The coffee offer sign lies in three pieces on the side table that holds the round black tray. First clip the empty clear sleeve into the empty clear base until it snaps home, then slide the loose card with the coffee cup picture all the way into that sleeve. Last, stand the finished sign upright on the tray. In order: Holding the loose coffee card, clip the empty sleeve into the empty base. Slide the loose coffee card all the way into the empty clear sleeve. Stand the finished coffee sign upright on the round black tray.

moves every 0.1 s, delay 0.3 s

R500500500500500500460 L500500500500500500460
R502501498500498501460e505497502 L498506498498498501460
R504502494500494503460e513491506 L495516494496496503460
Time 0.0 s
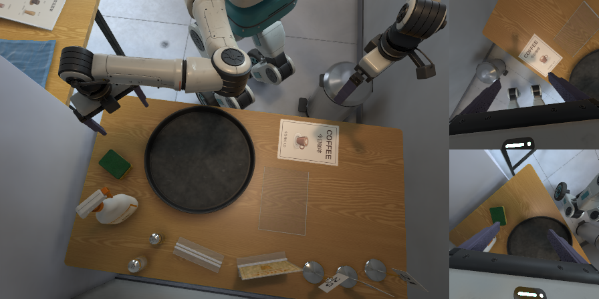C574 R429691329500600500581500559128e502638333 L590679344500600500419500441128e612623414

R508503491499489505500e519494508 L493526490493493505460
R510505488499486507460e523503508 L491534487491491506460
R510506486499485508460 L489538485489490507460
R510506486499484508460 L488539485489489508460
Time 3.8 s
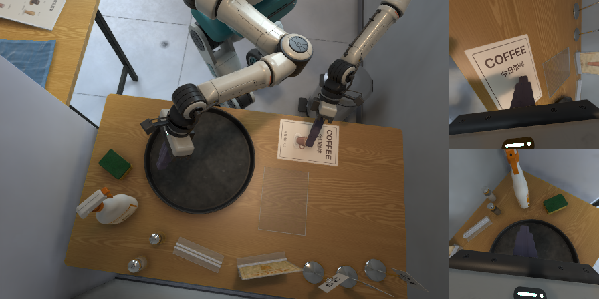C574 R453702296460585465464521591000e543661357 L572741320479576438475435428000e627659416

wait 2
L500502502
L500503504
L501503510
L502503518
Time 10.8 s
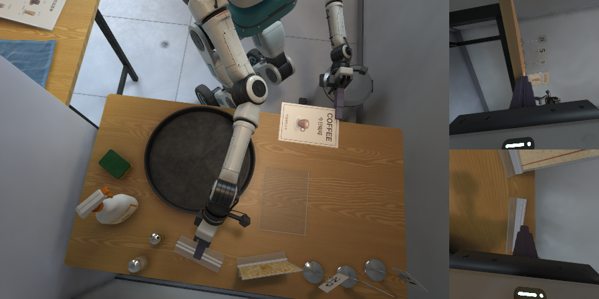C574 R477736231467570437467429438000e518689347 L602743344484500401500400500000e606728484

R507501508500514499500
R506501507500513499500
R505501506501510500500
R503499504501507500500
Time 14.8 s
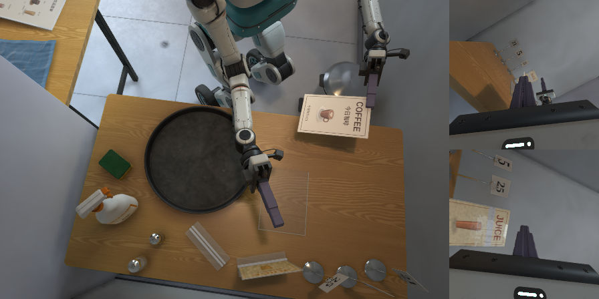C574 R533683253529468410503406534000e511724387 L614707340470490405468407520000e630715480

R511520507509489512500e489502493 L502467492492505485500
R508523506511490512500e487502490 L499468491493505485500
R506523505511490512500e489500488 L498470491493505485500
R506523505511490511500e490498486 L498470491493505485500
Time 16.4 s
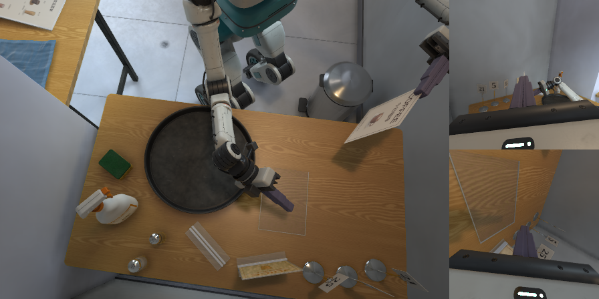C574 R548720266570554454557419492000e495719365 L614652325433495426428483567000e644684445

R502521508511491512500 L500491497498501495500
R502520507511491511500 L500497499
R501517506509493509500
R500512505507495507500
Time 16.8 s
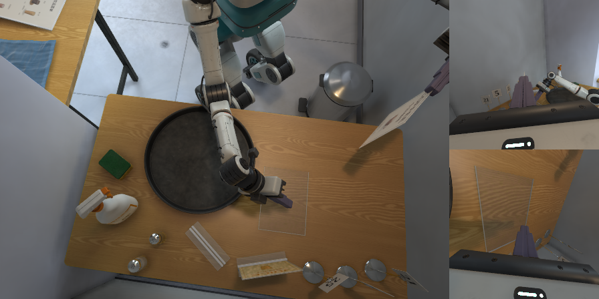C574 R550730269565572474572431488000e494712355 L613643322429500430430500571000e643674437

R500506503504497504500
hold
hold
hold
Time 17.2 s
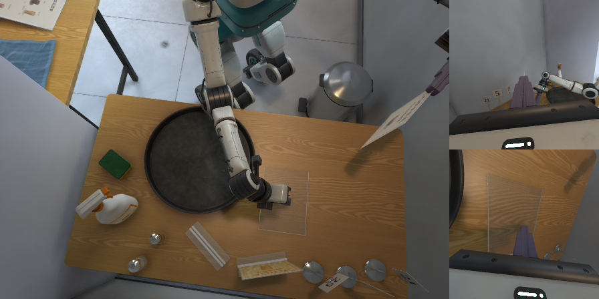C574 R550736272557582491581442487000e495704348 L613643322429500430430500571000e643673436

R501505500
R501510500
R500513500
R500511502
R502507512
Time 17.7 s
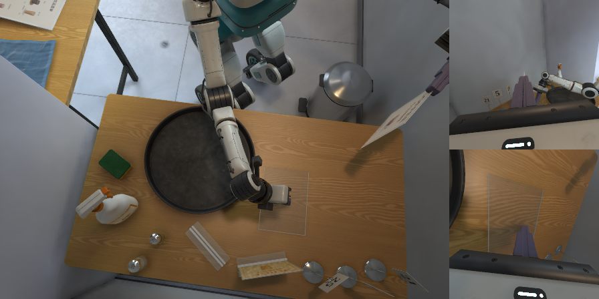C574 R550737272557582491581443487000e495704348 L613643322429500430430500571000e643673436

R503503523
R504503534
R505503541
R506503545
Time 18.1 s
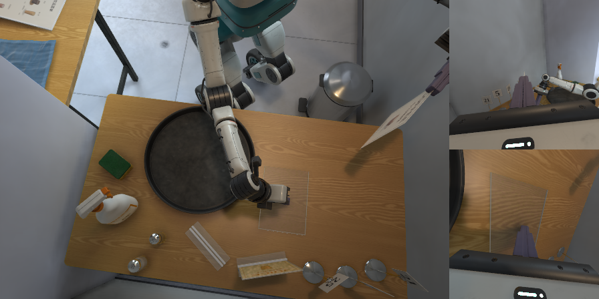C574 R550741273557582491581442487000e495706350 L613643322429500430430500571000e643673436

R506503547
R506503547
R506503547
R506503547
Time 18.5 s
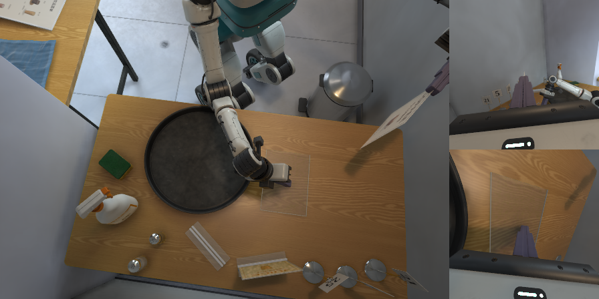C574 R553741289557581490581442487000e494717362 L613643322429500430430500571000e643673436

R506503547
R506503547
R505503547
R505503546e500509535
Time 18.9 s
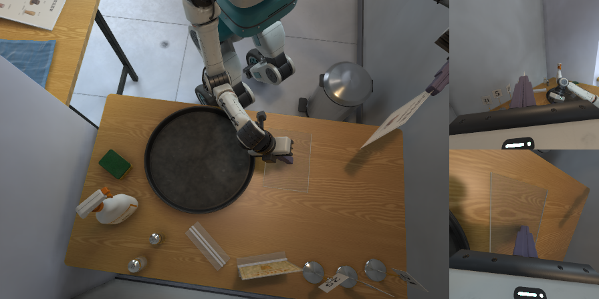C574 R556741309557581490580442487000e494725376 L613643322428500430430500572000e643673436

R505503543e500507533
R505503535e499505527
R503503526
R501502515
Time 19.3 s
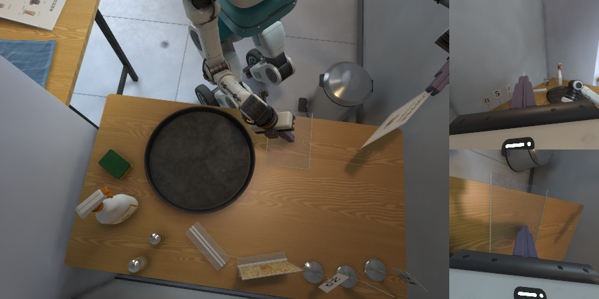C574 R559741328557581490580442487000e494730390 L613643322428500430430500572000e643673436

R500500507
R500494502
R500489501
R500490500
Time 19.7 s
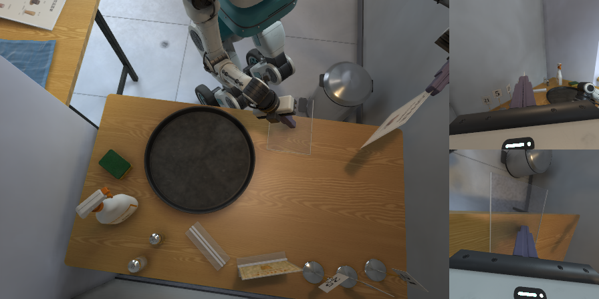C574 R561741339557581490581442487000e494731399 L613643322429500430430500571000e643673436

hold
hold
hold
R502500506499500496500e489503508
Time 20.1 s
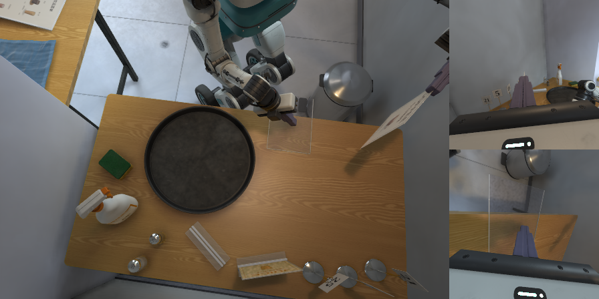C574 R561738340557582491581443487000e495731397 L613643322429500430430500571000e643673436

R505500514498501491500e478505519
R507500521498501487500e475504534
R509499524498501485500e472501543
R509498526497502484500e467497546
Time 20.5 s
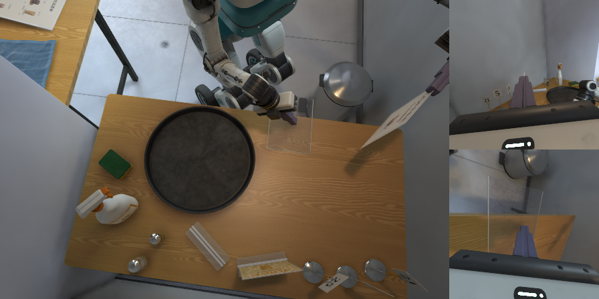C574 R561738342560579490578439488000e494731398 L613643322429500430430500571000e643673436

R508498527497502483500e462494545
R508498527497502483500e462489544
R508498527497502483500e468484545
R509497527497502483500e473480544
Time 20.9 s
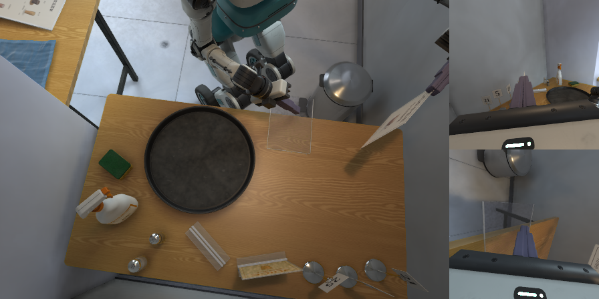C574 R565737352576564485563423489000e482732415 L613643322429500430430500571000e643673436

R508497526497502483500e469479533
R507498525497502483500e462481517
R506499522497501483530e462484504
R504503514498501484500
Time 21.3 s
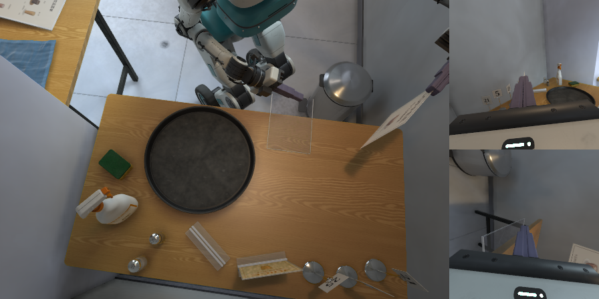C574 R569736364589542480541409492000e468725435 L613643322428500430430500572000e643673436

R502508505498500486500e474496480
R500513500498500488500e487501484
R500515496497501488500e507504500
R499511491497501488500e520507508
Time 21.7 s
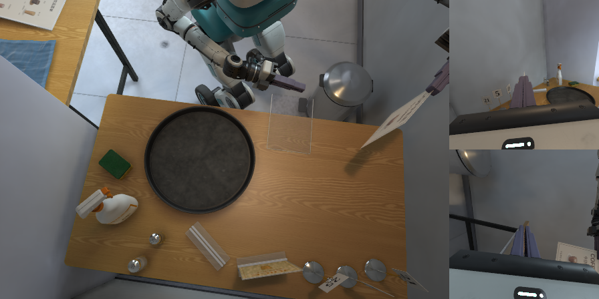C574 R572737373596519477518402496015e453718439 L613643322429500430430500571000e643673436

R498504481498500492500e517508498
R497501476499500497500e507509486
R497500476
R497499480
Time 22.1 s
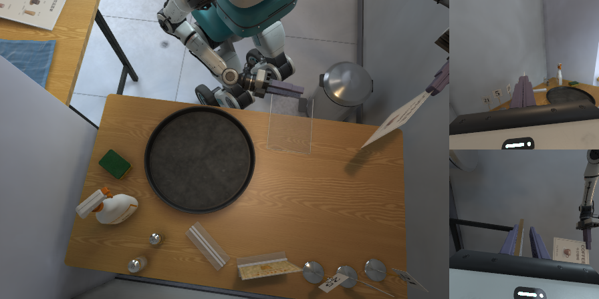C574 R571743370597501476501400500030e454720437 L613643322429500430430500571000e643673436

R499499489500500500500
R500500497
hold
R500500501500500500470
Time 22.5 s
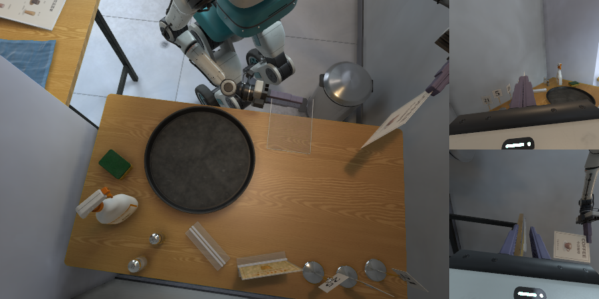C574 R570743360597500476500400500030e455723430 L613643322429500430430500571000e643673436

hold
hold
hold
hold
hold
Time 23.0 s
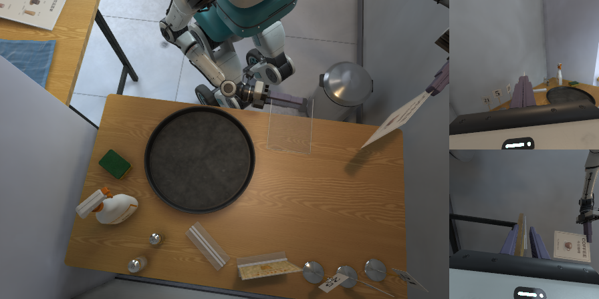C574 R570743360597500476500400500020e455723430 L613643322429500430430500571000e643673436

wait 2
R500486499
R500471498501501499500
R499458493505503497500
R497451487510505495500
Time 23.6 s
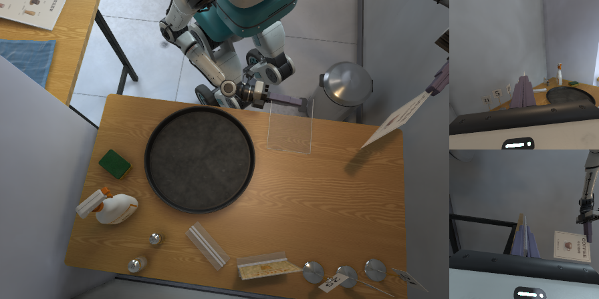C574 R570742360597500476500400500004e455723430 L613643322429500430430500571000e643673436

R496452482512505494500
R495455480511505493500
R491457475512506492500e487495474
R486460468514507492500e500500493
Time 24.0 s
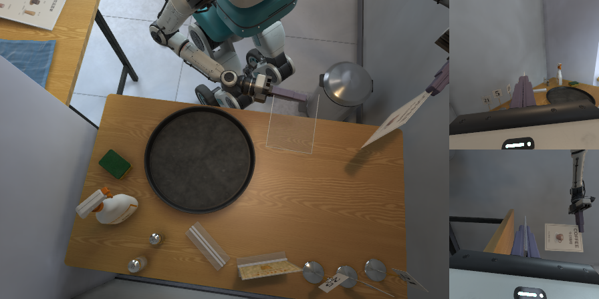C574 R569723356596498471495401489004e447721424 L613643322429500430430500571000e643673436

R480468461514507493500e507504502
R475477457513506493500e505503498
R472482455512506493500e501502491
R472484454512506493500
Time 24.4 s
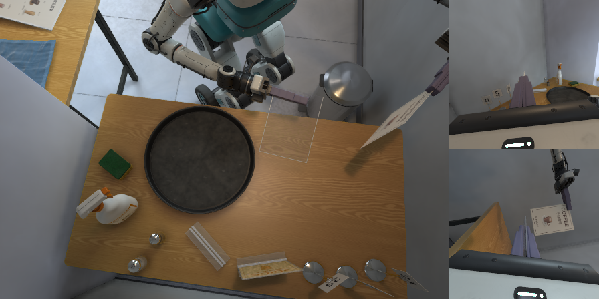C574 R563706344592494462482406472004e441719415 L613643322429500430430500571000e643673436

R472485454512506494500
R471485454512507494500
R471486455512507494500
R471487455512506494500
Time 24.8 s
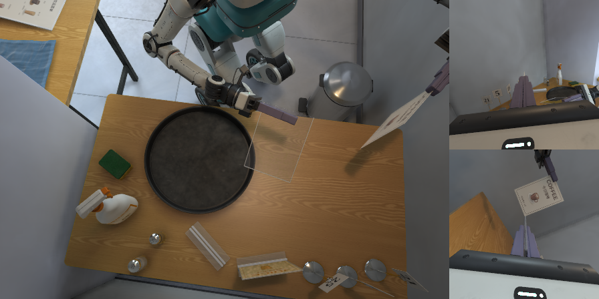C574 R551698325588493453470415457004e442720411 L613643322429500430430500571000e643673436

R471488454512506494500
R472488454511506494500
R472489454511506494500
R471490453511506494500
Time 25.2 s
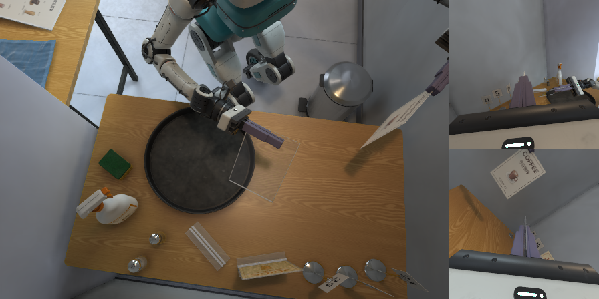C574 R537692305583494444458428445004e441720403 L613643322429500430430500571000e643673436

R471492453511507494500
R472493453511506495500
R472493453511506495500
R472494453511506495500
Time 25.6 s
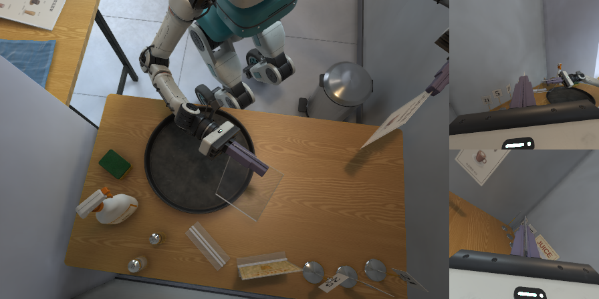C574 R524687285578496437447442438004e441718391 L613643322429500430430500571000e643673436

R472494453510506495500
R473495453510506495500
R473496453510506495500
R473496454510506495500e501478471
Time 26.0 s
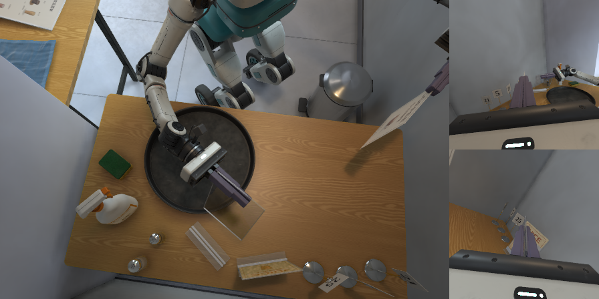C574 R512684264572501431437458434004e440713379 L613643322429500430430500571000e643673436

R477500461509505496500
R483507471507503497500
R491515484504502498500
R497520494
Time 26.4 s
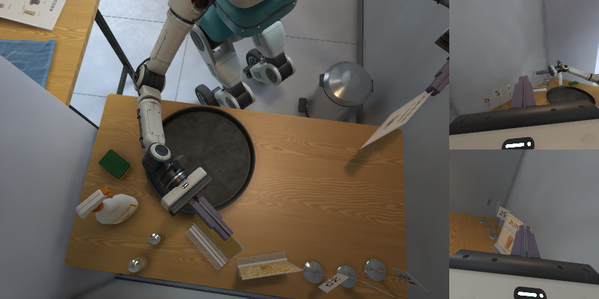C574 R499682245567506426429474434004e441705366 L613643322429500430430500571000e643673436

R500516499
hold
hold
hold
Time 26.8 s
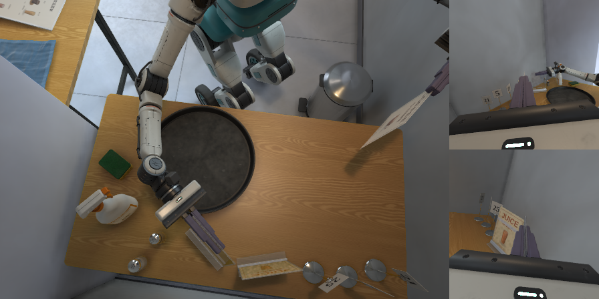C574 R496689239565508425427479435004e444703361 L613643322429500430430500571000e643673436

R500500500
hold
R500502500
R500504500
R500504500
R500504500
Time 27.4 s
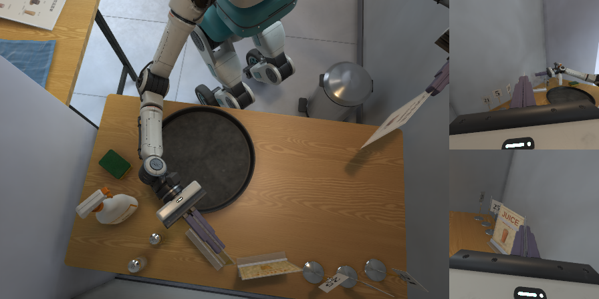C574 R496690239565508425427479435004e444704362 L613643322429500430430500571000e643673436

R500504500
R500505500
R500506500
R500500500
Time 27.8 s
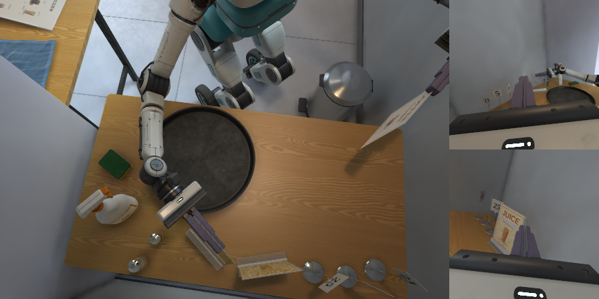C574 R496692239565508425427479435004e445705362 L613643322429500430430500571000e643673436

hold
hold
hold
hold
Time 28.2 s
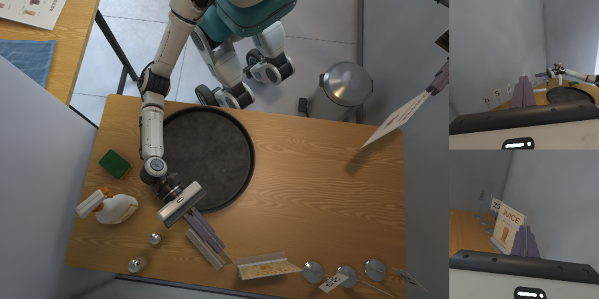C574 R496692239565508425427479435004e445705362 L613643322429500430430500571000e643673436

hold
R501500502
R502501503
R503501503
R503501503
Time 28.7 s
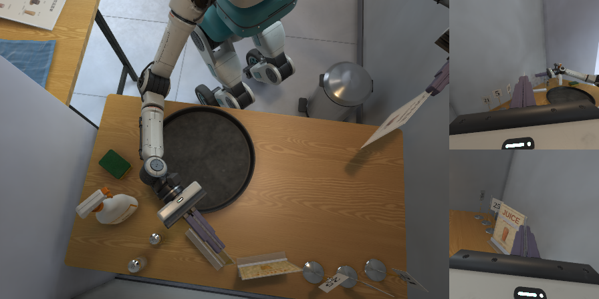C574 R496692239565508425427479435004e445705362 L613643322429500430430500571000e643673436

R503500503
R502499502501500499500
R496498496504500496500
R488498489507500492500
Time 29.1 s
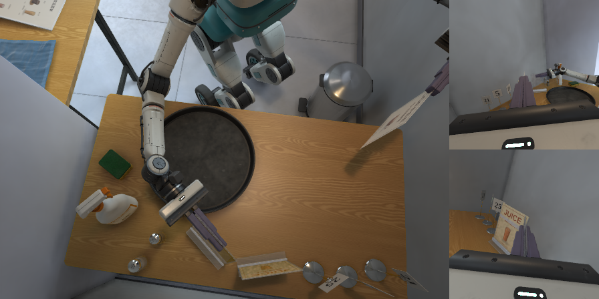C574 R497693240565508425427479435004e445706363 L613643322429500430430500571000e643673436

R484499485509500490500
R485500486509500491500
R491502491505501495500
R497503497
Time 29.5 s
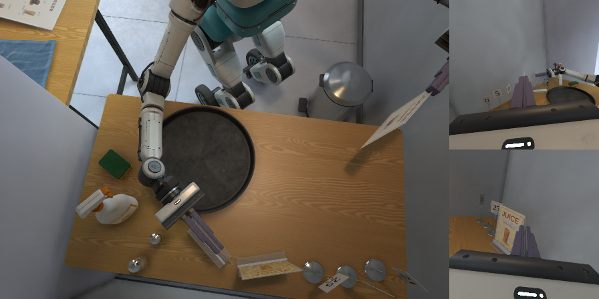C574 R494692237566508426426491433004e445704361 L613643322429500430430500571000e643673436

R500503500
R500501500500500500500
hold
hold
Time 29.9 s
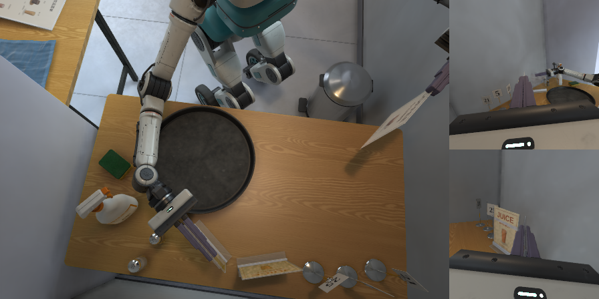C574 R491693234566508425425500434004e447702358 L613643322429500430430500571000e643673436

hold
R500501500
R500504500
R500505500
R500505500
R500505500
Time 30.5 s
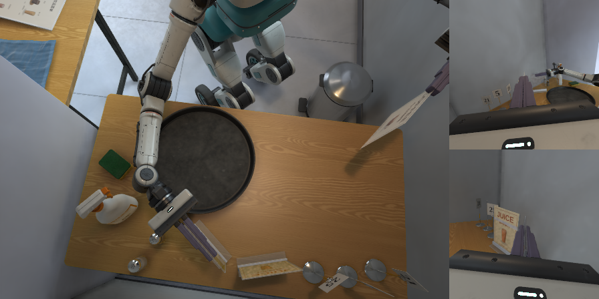C574 R491694234566508426425500434004e447703358 L613643322429500430430500571000e643673436

R500506501
R500508501
R500510500
R501513500
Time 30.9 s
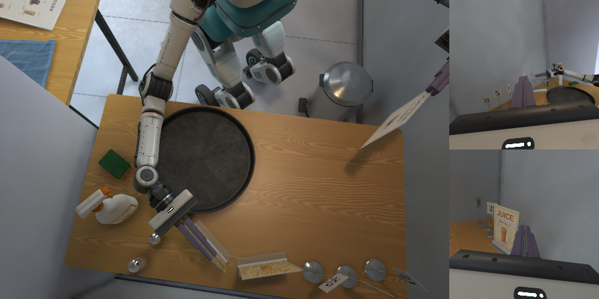C574 R491695234566508426425500434004e448703358 L613643322429500430430500571000e643673436

R501515500
R501517500
R501519500
R501521500
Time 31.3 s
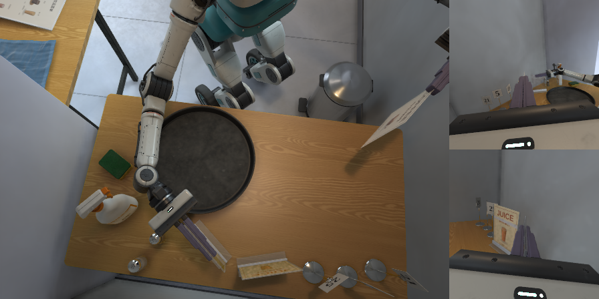C574 R490695234566508425425500434004e448703358 L613643323429500430430500571000e643673436

R502523500
R502526500
R502528500
R502530500
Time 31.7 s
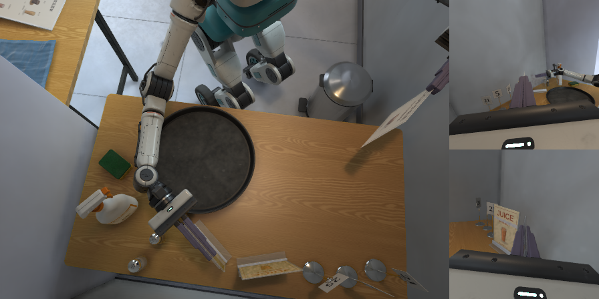C574 R490695234566507425425500434004e448703358 L613643323429500430430500571000e643673436

R499504497
L499502496
hold
hold
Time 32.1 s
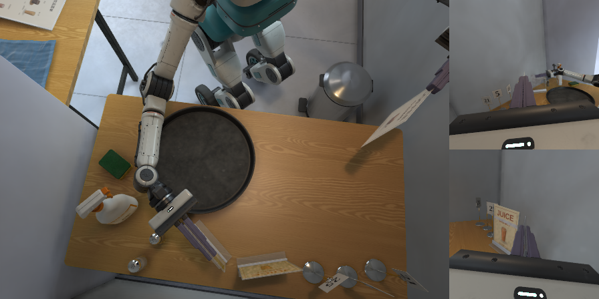C574 R490695234566508425425500434004e448703358 L614643323429500430430500571000e643673436

R501504500500500499500
hold
hold
R501505500
